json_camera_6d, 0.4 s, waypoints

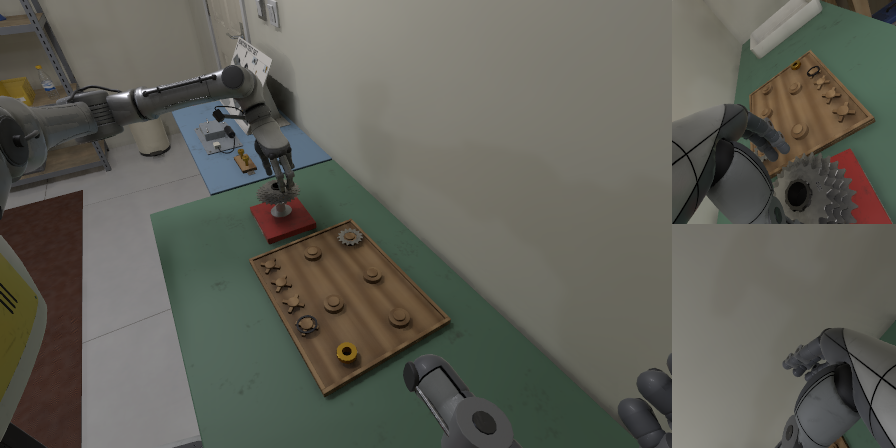R 97 65 146, -11 -61 78, 95 15 26, 104, tips 9 -10 133, 25 112 135, 7 113 135, -11 113 131. L -155 -117 939, 6 76 65, -61 -49 63, 75, tips 11 -5 134, 26 -96 135, 7 -97 136, -10 -43 72. Base. Camera 654, -3 -77 -64
{"right": {"position": [0.097, 0.065, 0.146], "rotation": [0.276, -0.775, -0.569, 0.955, 0.153, 0.256], "gripper": 0.104, "thumb": [0.009, -0.010, 0.133], "index": [0.025, 0.112, 0.135], "middle": [0.007, 0.113, 0.135], "ring": [-0.011, 0.113, 0.131]}, "left": {"position": [-0.155, -0.117, 0.939], "rotation": [-0.794, 0.431, -0.429, -0.605, -0.489, 0.628], "gripper": 0.075, "thumb": [0.011, -0.005, 0.134], "index": [0.026, -0.096, 0.135], "middle": [0.007, -0.097, 0.136], "ring": [-0.010, -0.043, 0.072]}, "base": [0.000, 0.000, 0.000]}

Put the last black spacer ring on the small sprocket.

{"right": {"position": [0.097, 0.065, 0.145], "rotation": [0.275, -0.774, -0.570, 0.955, 0.151, 0.255], "gripper": 0.104, "thumb": [0.009, -0.010, 0.133], "index": [0.025, 0.112, 0.135], "middle": [0.007, 0.113, 0.135], "ring": [-0.011, 0.113, 0.131]}, "left": {"position": [-0.147, -0.098, 0.909], "rotation": [-0.768, 0.586, -0.258, -0.601, -0.522, 0.605], "gripper": 0.051, "thumb": [0.013, -0.016, 0.134], "index": [0.026, -0.084, 0.135], "middle": [0.007, -0.085, 0.136], "ring": [-0.010, -0.043, 0.072]}, "base": [0.000, 0.000, 0.000]}
